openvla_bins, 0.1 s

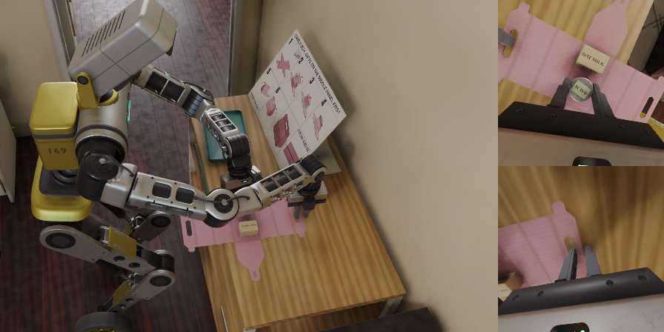R 156 142 1612, -6 65 76, 98 -10 17, 17. L -12 126 1579, 10 87 49, -91 27 -30, 40. Base. Camera 1316, 6 -65 -76

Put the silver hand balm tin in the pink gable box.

128 128 128 128 128 128 39 128 131 130 128 128 128 65 128 128 128
